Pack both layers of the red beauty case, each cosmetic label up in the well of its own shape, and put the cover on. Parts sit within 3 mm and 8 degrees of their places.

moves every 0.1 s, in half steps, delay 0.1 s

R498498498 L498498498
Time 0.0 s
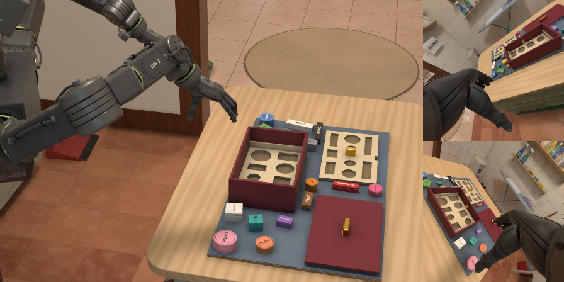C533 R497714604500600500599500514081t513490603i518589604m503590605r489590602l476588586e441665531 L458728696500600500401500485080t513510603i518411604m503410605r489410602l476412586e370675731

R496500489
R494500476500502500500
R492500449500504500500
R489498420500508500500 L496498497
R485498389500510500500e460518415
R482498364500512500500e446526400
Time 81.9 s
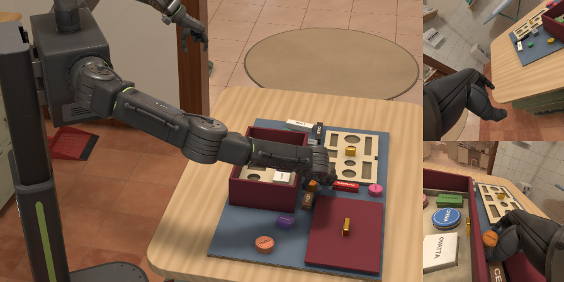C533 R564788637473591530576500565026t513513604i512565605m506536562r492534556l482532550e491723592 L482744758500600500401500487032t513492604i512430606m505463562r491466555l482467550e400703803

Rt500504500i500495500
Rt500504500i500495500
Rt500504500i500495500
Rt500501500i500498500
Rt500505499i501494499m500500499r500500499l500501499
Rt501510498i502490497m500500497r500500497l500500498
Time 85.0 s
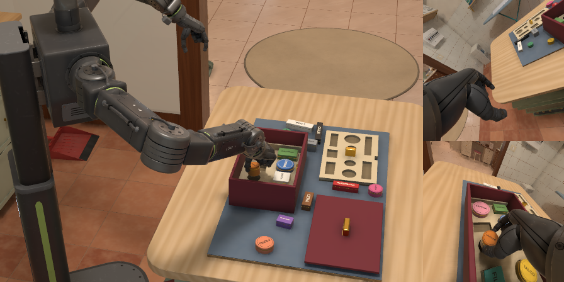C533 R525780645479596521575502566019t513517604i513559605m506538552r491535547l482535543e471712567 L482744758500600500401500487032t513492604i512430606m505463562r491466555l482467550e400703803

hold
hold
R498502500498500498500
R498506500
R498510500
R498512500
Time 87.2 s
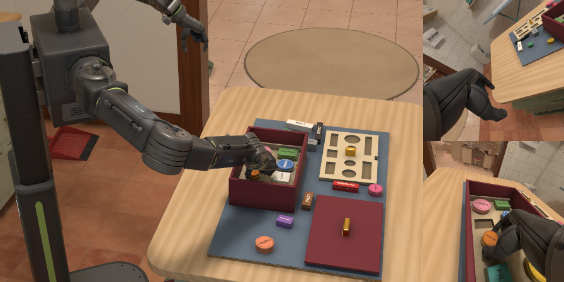C533 R525785644474592529575500566021t513516605i513560605m506538552r491535547l482535543e472713568 L482744758500600500401500487032t513492604i512430606m505463562r491466555l482467550e400703803

Rt500498500i500502500
Rt500497500i500503500
Rt500492500i500508500m500499504r500499503l500500501
Rt500488500i500513500m500499505l500499504
Ri500512500m500500505r500498504
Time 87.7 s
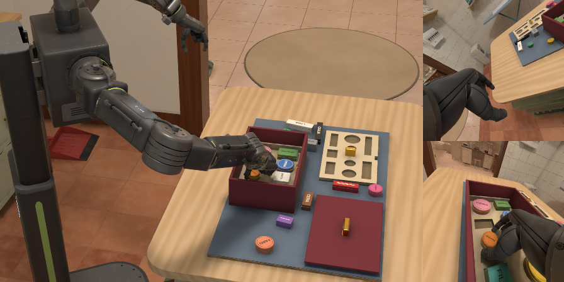C533 R525784645474592529575500566032t513508605i512569605m506537556r491534549l482534545e472713568 L482744758500600500401500487032t513492604i512430606m505463562r491466555l482467550e400703803

Rm500500505r500500505l500499502
Rm500500504l500500501
Rm499499504l500500501
R498494500r500500502
R498482500l500500501
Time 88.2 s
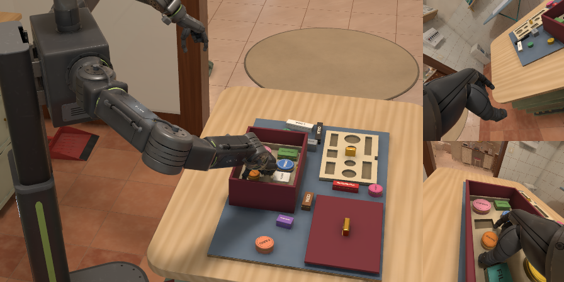C533 R525784644474592529575500566042t513502605i512576605m505537562r491534555l481533548e472713568 L482744758500600500401500487032t513492604i512430606m505463562r491466555l482467550e400703803

R500460500l501500501
R502434502500502500500l501500501
R510418512498508498500
R523412529494520497500l500500501
R545428552487534495500e539470530 Le500500500
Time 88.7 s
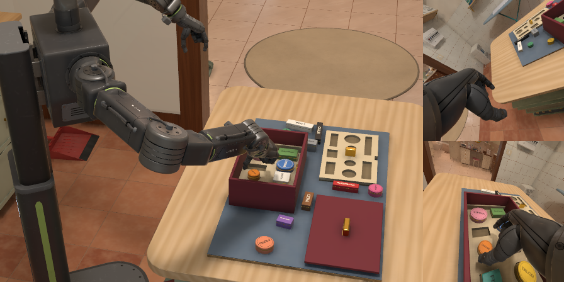C533 R526773645475592530577500564042t513502605i512576605m505536562r492534556l482533549e470711566 L482744758500600500401500487032t513492604i512430606m505463562r491466555l482467550e400703803

R567450576481548494500
R586470594475558491500
R595484606473566491500
R601492611471570492500
R604496614471572494500
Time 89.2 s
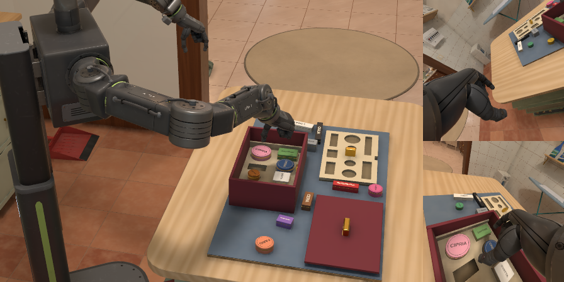C533 R545765665490598519597505525042t513502605i513576605m505536562r492534556l482533549e490704587 L482744758500600500401500487032t513492604i512430606m505463562r491466555l482467550e400703803

R601496611470570498500e583488700
R594498604471566501500e559494707
R576506588477556502500e536506692
R556518568483542503500
R534534543490528500500
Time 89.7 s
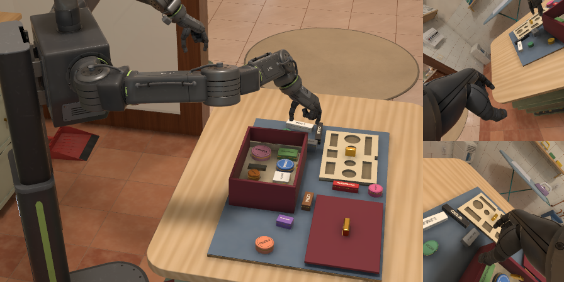C533 R564765684493600505598507481042t513502605i512576605m505536562r492534556l482533549e501703620 L482744758500600500401500487032t513492604i512430606m505463562r491466555l482467550e400703803

R515554519494514499500
R503566505
R498570498
R498558498500500500500
R498542498
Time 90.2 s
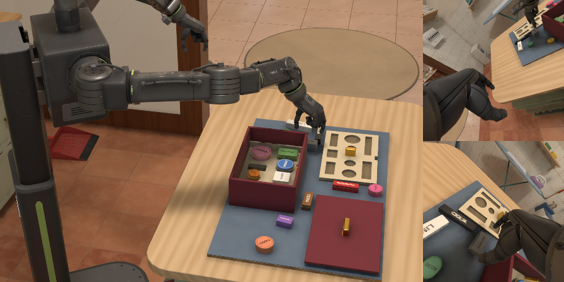C533 R567777688493600502596507473042t513502605i512576605m505536562r492534556l482533549e502710635 L482744758500600500401500487032t513492604i512430606m505463562r491466555l482467550e399703803

R498524498
R496512497
hold
hold
hold
hold
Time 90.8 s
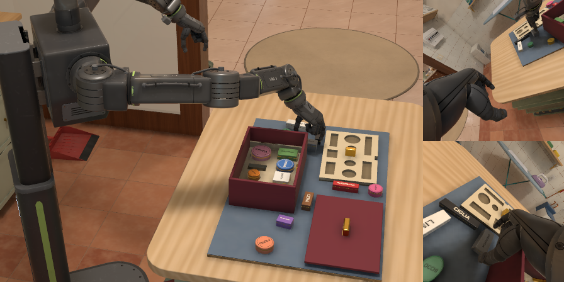C533 R567782688493600502596507473042t513502605i512576605m505536562r492534556l482533549e501714636 L482744758500600500401500487032t513492604i512430606m505463562r491466555l482467550e399703803

R498514498
R498530498
R498536498
R498528498
R498514498
R498506498
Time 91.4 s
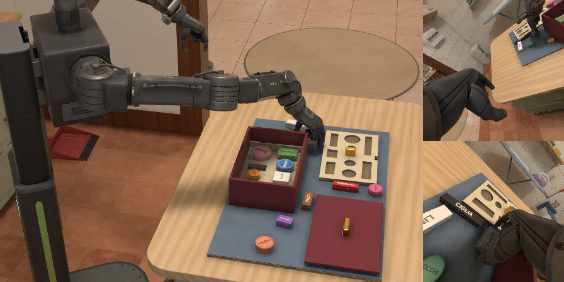C533 R567787688493600502596507473042t513502605i512576605m505536562r492534556l482533549e501717637 L482744758500600500401500487032t513492604i512430606m505463562r491466555l482467550e399703803

hold
hold
hold
Rt500502500i500497500l500499501
Rt500504500i500495500
Ri500495500
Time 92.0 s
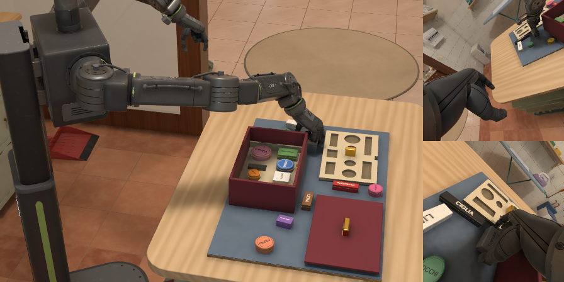C533 R568788688493600502596507473040t513503605i513574605m505536562r492534556l482533550e501718638 L482744758500600500401500487032t513492604i512430606m505463562r491466555l482467550e399703803

Rt500504500i500495500
Rt500503500i500495500
Rt500503500i500495500
Rt500503500i500495500
Rt500501500i500498500
Rt501506500i501493500m501500499r500500499l501501499
Rt501511499i501489499m501500497r500500497l501500498
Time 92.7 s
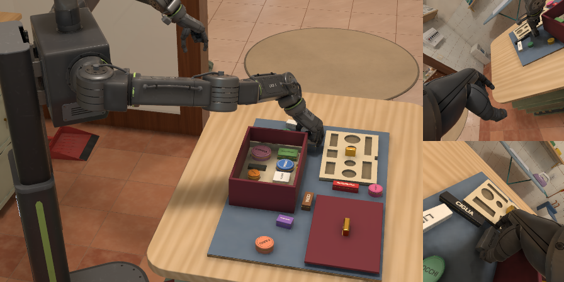C533 R568788688493600502596507473032t513507605i513567605m505536562r492534555l482533550e501718638 L482744758500600500401500487032t513492604i512430606m505463562r491466555l482467550e399703803

R498496498t501512499i501489498l501500498
R498486498t500514499i501487498m500500497l501500498
R498472498m500500497r500500498l501500498e502480500
R496446497r500500498
R496422497m500500497r500500498l500500498
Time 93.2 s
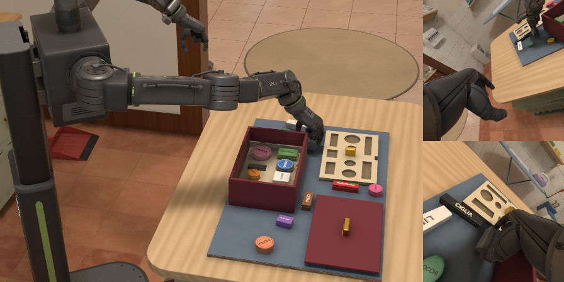C533 R568785688493600502596507473031t512509605i513566605m506537558r492534552l483533547e501716637 L482744758500600500401500487032t513492604i512430606m505463562r491466555l482467550e399703803

R494400497
R491390492m500500497r500500498l500500498
R478392479502498502500e500436457
R460404466505498505500e496426438
R434430442508496510500m500501499r500501498l500501499e490432406
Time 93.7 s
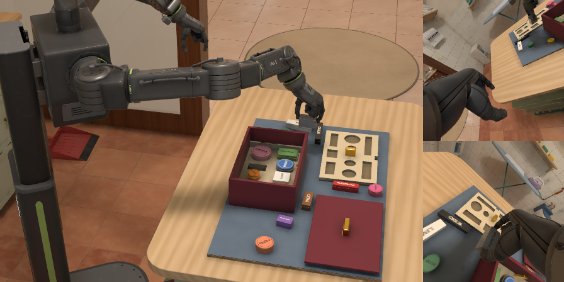C533 R564762686493600503596507473030t512509605i513566605m506537554r492533550l482533545e502701628 L482744758500600500401500487032t513492604i512430606m505463562r491466555l482467550e399703803

R411454424512496512500e480438384
R394478408513496515500e469454368
R387492402513496515500e459472364
R385508402513494515500e453496366
R391518409513494515500r500501499l500501499e448510378
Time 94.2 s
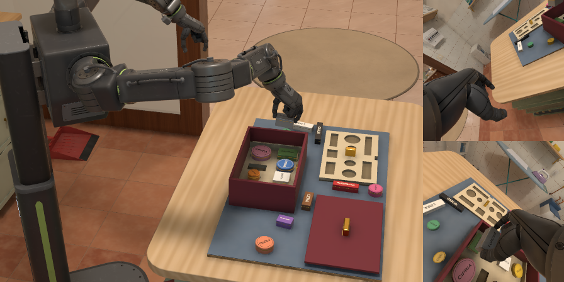C533 R543757668485598512596517478031t512509605i513566605m506538553r492534548l482534544e495692600 L482744758500600500401500487032t513492604i512430606m505463562r491466555l482467550e399703803

R409536423511496514500
R428554441508498512500
R454572463504498509500
R475582481
R491578494
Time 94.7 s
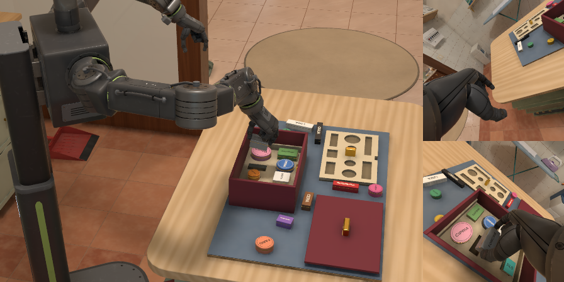C533 R529769656478596518595525481031t512509605i513566605m506538553r492535547l482535543e488698585 L482744758500600500401500487032t513492604i512430606m505463562r491466555l482467550e400703803

R496568497
R496550497
R496532499
R496516499
hold
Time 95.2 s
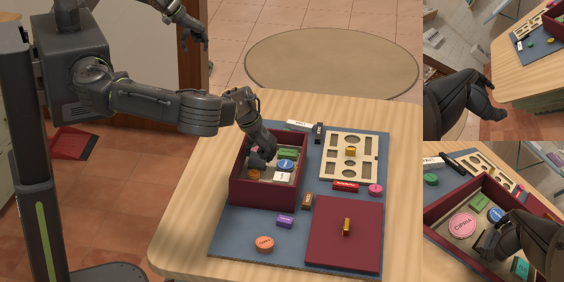C533 R529779656477596517595526481031t512509605i513566605m506538553r492535547l482535543e490703587 L482744758500600500401500487032t513492604i512430606m505463562r491466555l482467550e400703803

hold
hold
R500504500
R500508502
R500512502
R500512500502502500500t502513498r499501500
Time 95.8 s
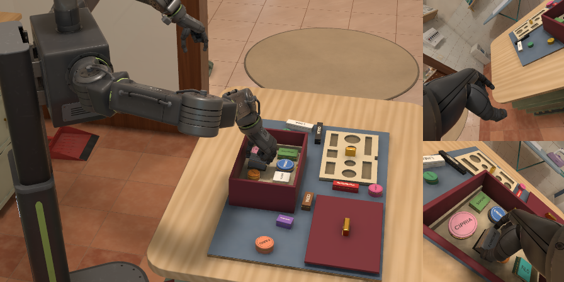C533 R529781656478596517595526481031t512509605i513566605m506538553r492535547l482535543e490704588 L482744758500600500401500487032t513492604i512430606m505463562r491466555l482467550e400703803

R501508496
R501502494500500500500
R498502498491500496500
R495502503483500491500
R494504509478500488500
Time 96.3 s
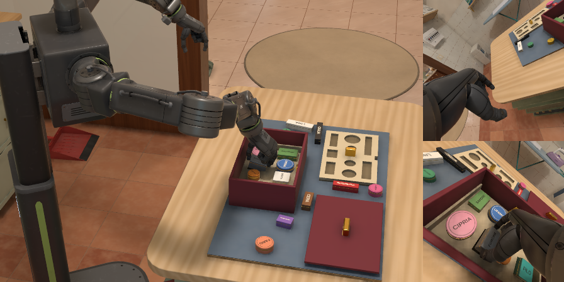C533 R529782656479597514595523480031t513509604i513566605m506538553r491536547l482535543e491704589 L482744758500600500401500487032t513492604i512430606m505463562r491466555l482467550e400703803

R494504511478500490500
R495506507485500493500
R496508501
hold
hold
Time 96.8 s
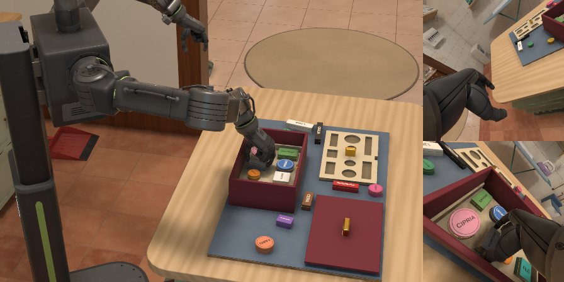C533 R529784657484599504596516478031t513509604i513566605m506538553r491536547l482535543e494704594 L482744758500600500401500487032t513492604i512430606m505463562r491466555l482467550e400703803

R498500500t499513499
hold
hold
Rt501510500i501490499
Rt501503500i500497500
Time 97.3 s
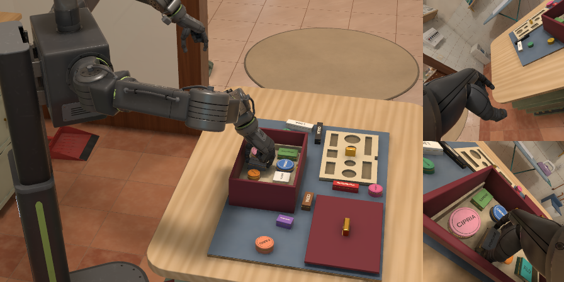C533 R529784657484599504596516478031t512509604i513566605m506538553r491536547l482535543e494704594 L482744758500600500401500487032t513492604i512430606m505463562r491466555l482467550e400703803

Rt501500500i500501500
Rt500499500i500501500
Rt500498500i500502500
Rt500497500i500502500
Rt500496500i500504500
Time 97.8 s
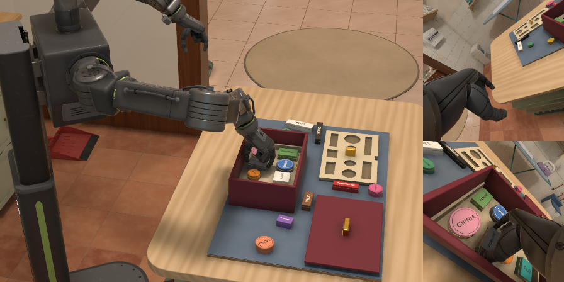C533 R529784657484599504596516478035t513506604i512569605m506538553r491536547l482535543e494704594 L482744758500600500401500487032t513492604i512430606m505463562r491466555l482467550e400703803

hold
R498496498t500499500m500499504r500499503l501498502
R498488500t500501500i500501500
R498472500r500499502l500499502
R500448500498500500500r500500501
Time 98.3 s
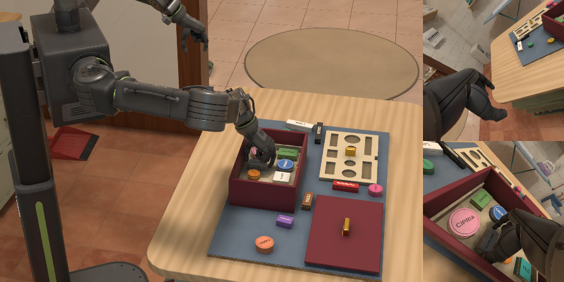C533 R529783657484599504596516478038t513504604i512573605m506537557r491535550l482533545e494704594 L482744758500600500401500487032t513492604i512430606m505463562r491466555l482467550e400703803

R506426499498500498500m500500503r500500502l500500502
R526420503497500493500m500500504l500500503e496466499
R542430506498500489500m500500504e502466513
R547452507496500489500r500500502l501500503
R541474508498500489500l501500501
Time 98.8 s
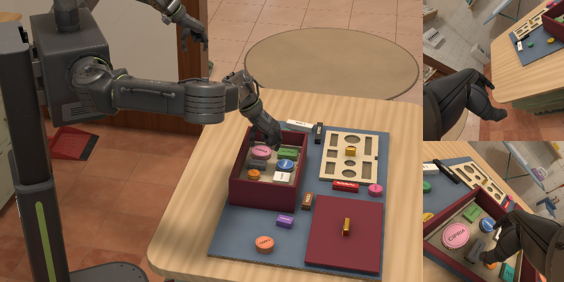C533 R534769658488599503597512478037t513505604i512573605m506536561r491535552l482533548e492698593 L482744758500600500401500487032t513492604i512430606m505463562r491466555l482467550e400703803

R526490505m500500501r500500502l500500501
Rl500500501
hold
Rr500499501
hold
R500496498t500503500i500498500r500499501
